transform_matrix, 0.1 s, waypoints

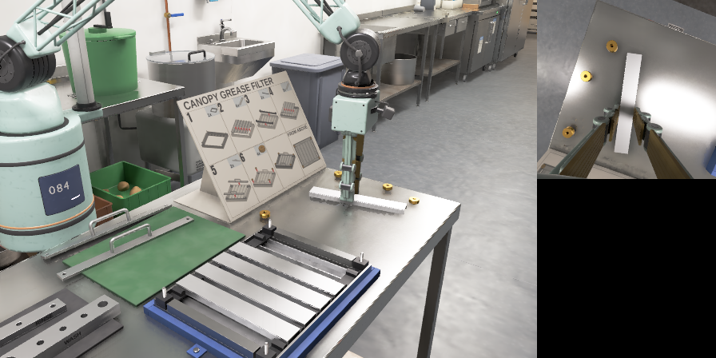R 850 356 905, -1 0 -100, 21 -98 0, 33. Base. Camera 1357 -640 1422, -56 73 -41, 79 61 0
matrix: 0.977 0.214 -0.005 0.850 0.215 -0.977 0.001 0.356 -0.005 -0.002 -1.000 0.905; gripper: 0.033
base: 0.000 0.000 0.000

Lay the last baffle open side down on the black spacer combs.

matrix: 0.977 0.214 -0.004 0.852 0.214 -0.977 0.002 0.340 -0.004 -0.003 -1.000 0.960; gripper: 0.023
base: 0.000 0.001 0.000
